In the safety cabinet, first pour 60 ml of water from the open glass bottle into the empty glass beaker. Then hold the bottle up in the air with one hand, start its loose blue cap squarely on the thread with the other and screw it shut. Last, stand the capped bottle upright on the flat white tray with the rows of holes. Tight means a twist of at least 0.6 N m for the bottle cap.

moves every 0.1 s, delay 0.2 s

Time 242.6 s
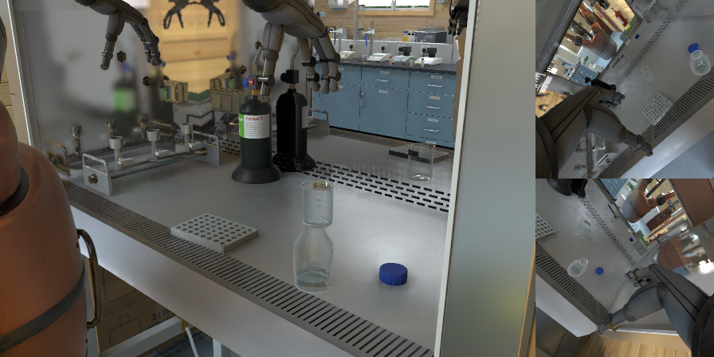C518 R509524411500600500572500570081t513490603i518589604m503590605r489590602e438433364 L444521480500600500430500429080t513510603i518411604m503411605r489410602e362431469

hold
R500501500 L500501500
R500505500e500505500 L500505500e500505500
R500510500e499511500 L500510500e499511500
R500514500e499516500 L500514500e499516500
R500518500e499519500 L500518500e499519500
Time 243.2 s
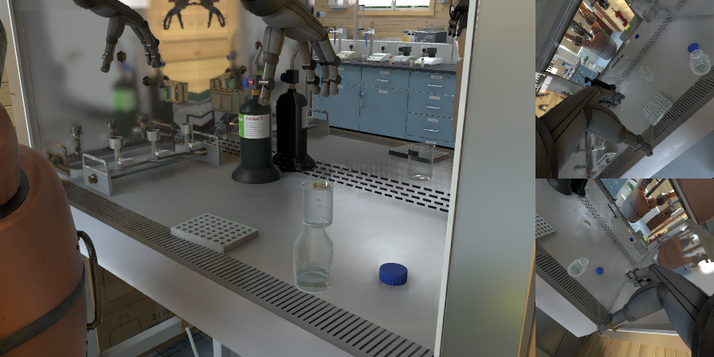C518 R509526412500600500572500570081t513490603i518589604m503590605r489590602e438435364 L444524480500600500430500429080t513510603i518411604m503411605r489410602e362434469

R499522500e501521500 L499522500e501521500
R500526500e504521500 L499526500e504521501
R500524500e503520500 L500524500e503520501
R500521500e500520500 L500521500e501520500
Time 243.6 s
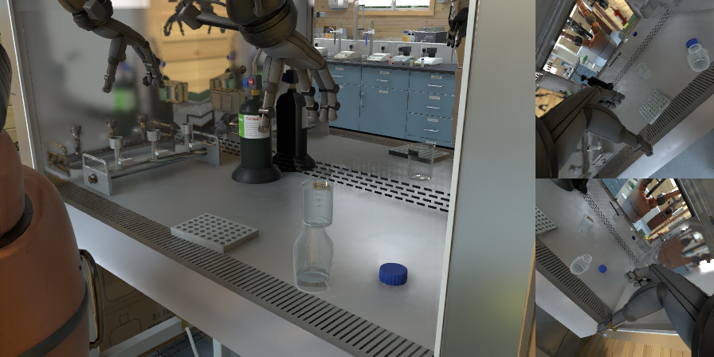C518 R509536412500600500572500570081t513490603i518589604m503590605r489590602e439444364 L444533480500600500430500429080t513510603i518411604m503411605r489410602e363442470

R500519499e499520500 L500519500e500520500
R499520499e500520500 L500520499e500520500
R500519500e499520500 L500519500e500520500
R500520500e500521500 L500520500e500521500
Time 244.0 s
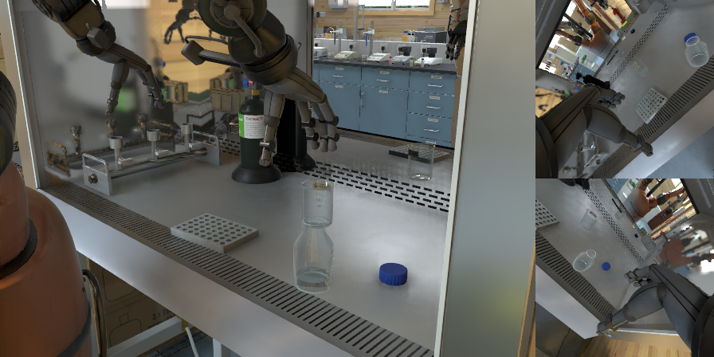C518 R509545411500600500572500570081t513490603i518589604m503590605r489590602e439453364 L444543480500600500430500429080t513510603i518411604m503411605r489410602e363451470

R500521500e500521500 L500521500e500521500
R500520500e499521500 L499520500e500521500
R500520500e500521500 L499520500e500521500
R500520500e500520500 L500521500e501520500
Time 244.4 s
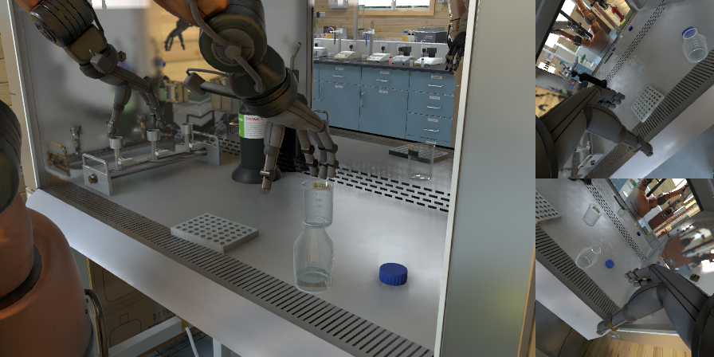C518 R509554412500600500572500570081t513490603i518589604m503590605r489590602e439462364 L444552480500600500430500429080t513510603i518411604m503411605r489410602e363460470

R500520500e500520500 L500520500e500520500
R500520500e499520500 L500519500e500520500
R499520500e499521500 L500520500e500520500
R499520500e499521499 L500520500e500521500
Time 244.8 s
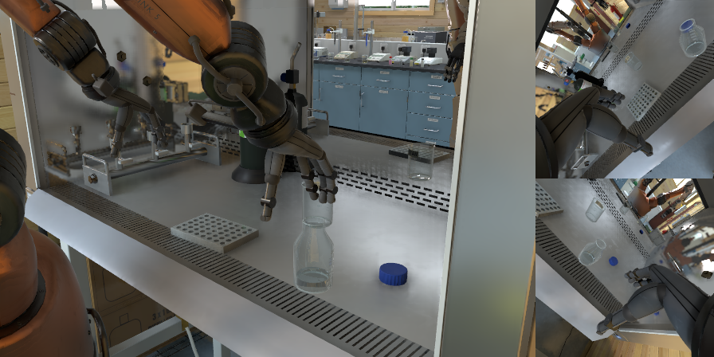C518 R509563412500600500572500570081t513490603i518589604m503590605r489590602e439471364 L444561481500600500430500429080t513510603i518411604m503411605r489410602e363469470

R500520500e500521499 L500520500e500521500
R500520500e500521500 L500520500e500521500
R500520500e500520500 L499520499e500520500
R500519500e499520500 L499519500e499520500
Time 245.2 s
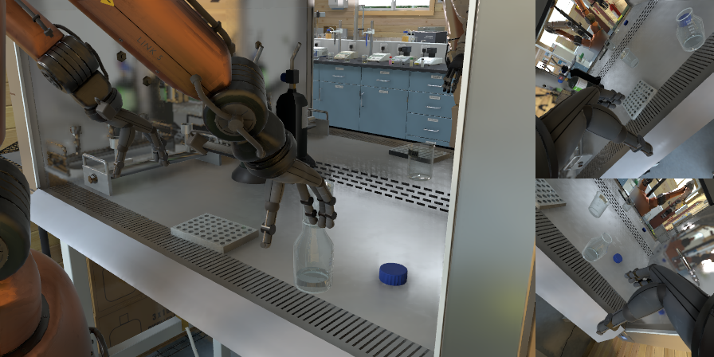C518 R509572412500600500572500570081t513490603i518589604m503590605r489590602e439480364 L444570480500600500430500429080t513510603i518411604m503411605r489410602e363478470

R500518500e499520500 L500519500e499520500
R500516499e497520500 L500517500e498520499
R500513500e496518499 L500513500e496518499
R500507500e498511499 L500507500e497511499
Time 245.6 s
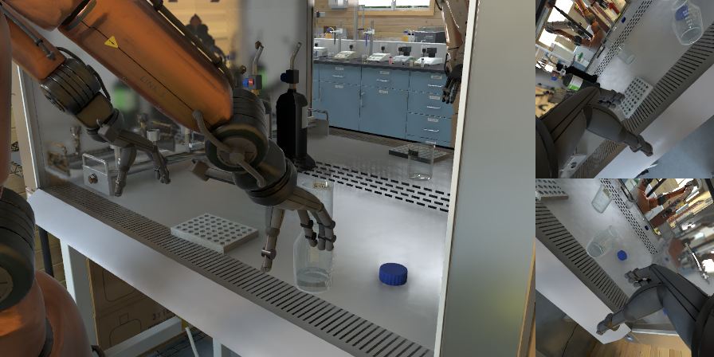C518 R509580411500600500572500570081t513490603i518589604m503590605r489590602e439489364 L444578480500600500430500429080t513510603i518411604m503411605r489410602e363487469

hold
R500501500
hold
hold
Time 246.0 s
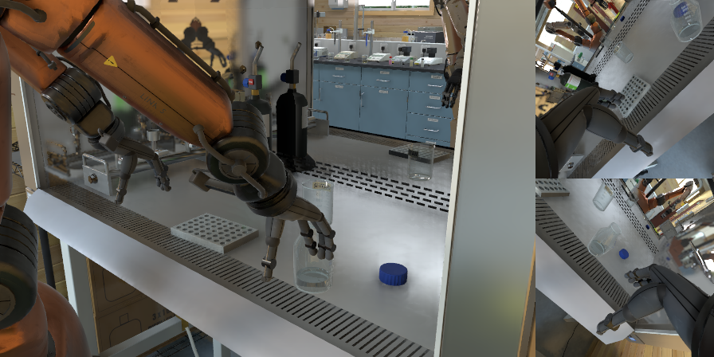C518 R509582411500600500572500570081t513490603i518589604m503590605r489590602e438491364 L444580480500600500430500429080t513510603i518411604m503411605r489410602e362490469

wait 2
Rr500498500
Ri501500500m501500500r500479500
Ri502500500r501454487
Rm502500500r502451465
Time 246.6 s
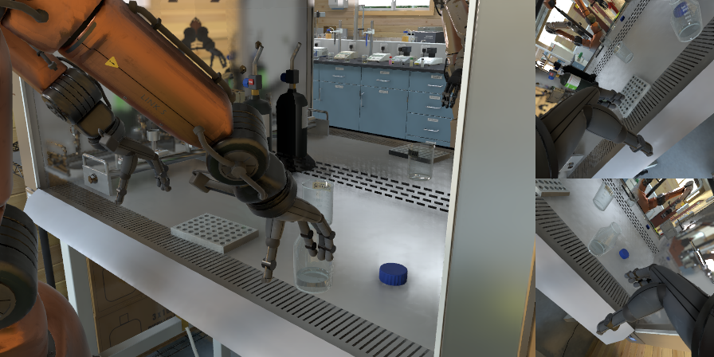C518 R509582411500600500572500570081t513490603i518589604m504590605r489583603e438491364 L444580480500600500430500429080t513510603i518411604m503411605r489410602e362490469

Rr502468455
Rr501490470
Rr501499487
Rr500500496
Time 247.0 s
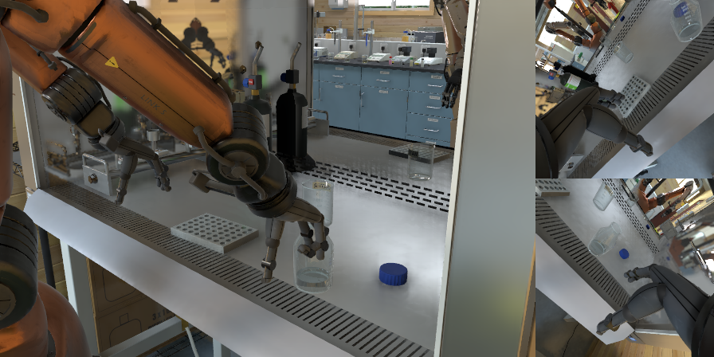C518 R509582411500600500572500570081t513490603i520589604m505590605r491534560e438491364 L444580480500600500430500429080t513510603i518411604m503411605r489410602e362490469

R503500504500499500500t500505501i500492501m500495500 L502502496498501500500t500498500i500501500m500501500r500501500
R518504522500494500500 L510512481489504498500t500499500
R533509539500488500500t500505501m500495500r500500499 L520521467479506496500
R540512547500486500500t500505500m500495500 L526524462475506495500t500501500
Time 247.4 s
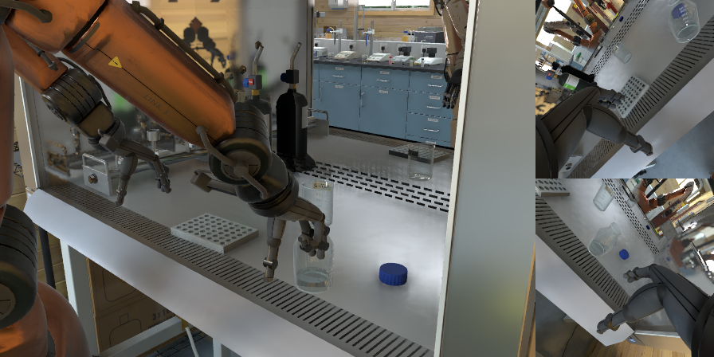C518 R512583415500600500569500572078t513493604i520582605m505586605r491534556e443492366 L446582477501600493428496431080t513509604i518412604m503411605r489411602e364490470

R540511548501486500500t500506501i500498500m500498500 L527521463475506494500
R537509547501486500500t500514502i500493501m500494501r500500498 L526515464475505492500
R537509547501486499500t499500500i500501500m500499500r500499500 L528511467475502489500
R538510547501487499500t500497499i500502500r500500501 L530508473476500487500
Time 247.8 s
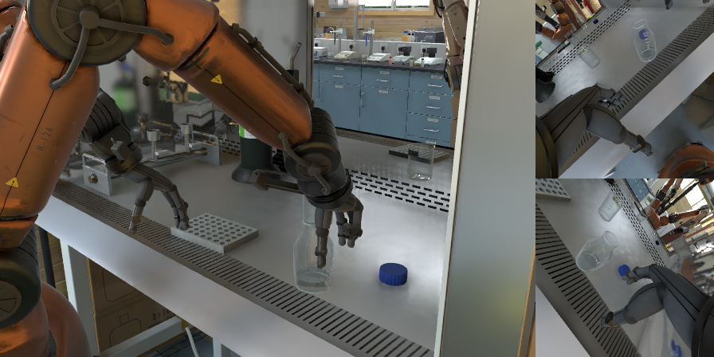C518 R530588435499600500552501586066t513501605i520578606m505581605r492534555e466500379 L457591459507590457421479443080t513510603i518412604m503411605r489411602e376493474

R539511546500487500500r500500501 L531505477478498486500
R539512546500487500500 L533502485479495484500e537508484
R537515543501488499500 L533499493481492483500
R529525533501493499500t500499500 L532498501484489482500
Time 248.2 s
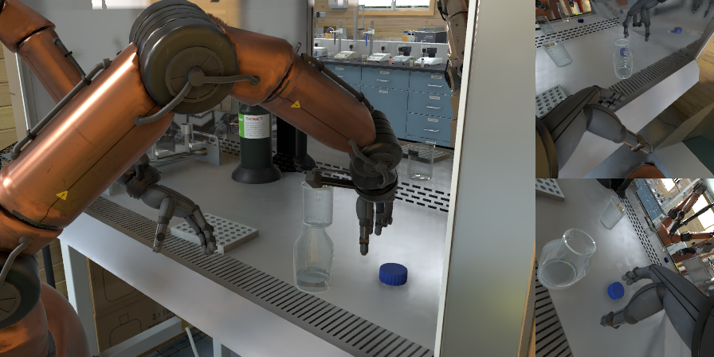C518 R547593455499600499533501594070t513499604i520580606m505581605r492534556e483517394 L471592448525567430418477448080t513510603i518412604m503411605r489411602e391497470

R519529521501497499500 L530499509486486481500
R509518510 L527500516489484482500
L523502523491482483500
L518504529494480483500
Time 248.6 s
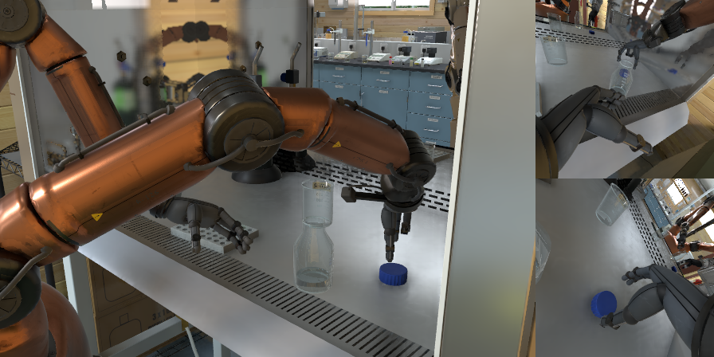C518 R557603465499600500526500597071t512498604i520580606m505581605r492534556e492533403 L486592451554541426424485436080t513510604i518412604m503411605r489411602e405504468

L514506534497478484500e527523498
L510509536499477486500e526524497
L510513532500479488500e526527498
L519520516500486493500e528530495
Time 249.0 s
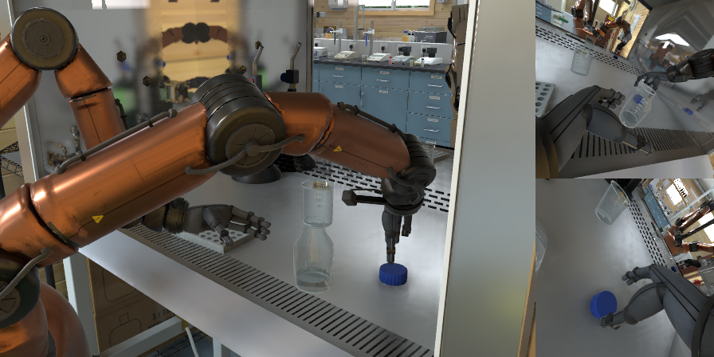C518 R557603465500600500526500597071t512498604i520580606m505581605r492534556e492532403 L493594466582522446446497416080t513510604i518412604m503411605r489411602e416514468

L526523499500493497500
L518514494
hold
hold
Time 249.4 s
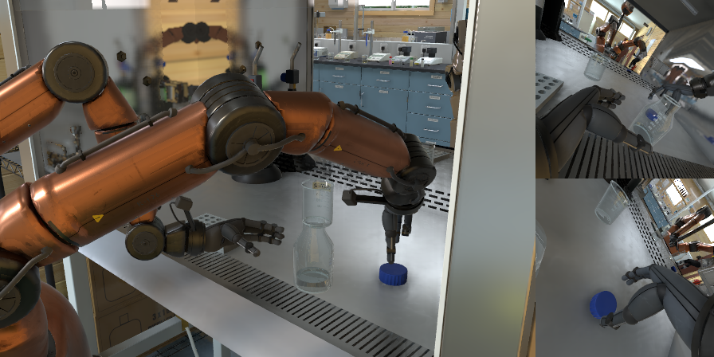C518 R557603465500600500526500597071t512498604i520580606m505581605r492534556e492532403 L502602470589516458457500410080t513510604i518412604m503411605r489411602e426525466

hold
hold
hold
hold
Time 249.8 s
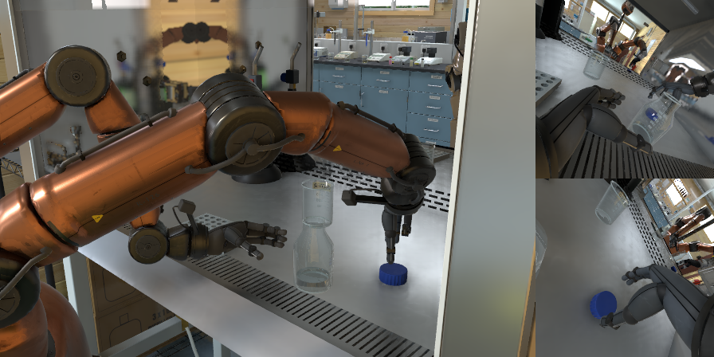C518 R557603465500600500526500597071t512498604i520580606m505581605r492534556e492532403 L502602469589516458458500409080t513510604i518412604m503411605r489411602e426525466

hold
R502510496t500502500m500499500 L516502495
R503520493t500506501i500498500m500497500r500500499 L531506490
R503523494t500501500i500501500m500499500r500501500 L536508487
R502519496t500499500i500500499r501500500 L533506487
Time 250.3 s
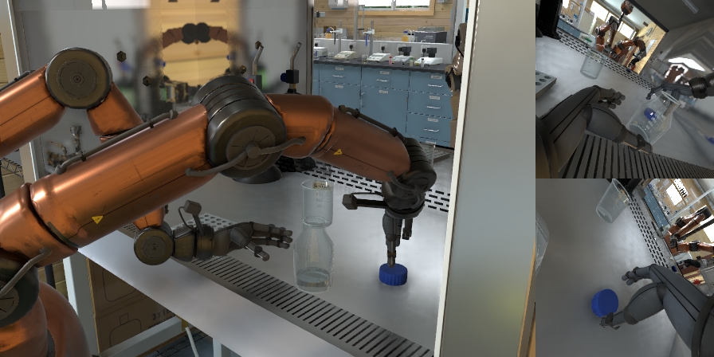C518 R557607464500600500526500597068t513500605i520580606m505580605r492534555e493534402 L508603467589516458457500410080t513510604i518412604m503411605r489411602e428528464

R500515499r500500501 L527504488
R499512499 L520503491e507510489
R500507500 L511502495
Ri500500501
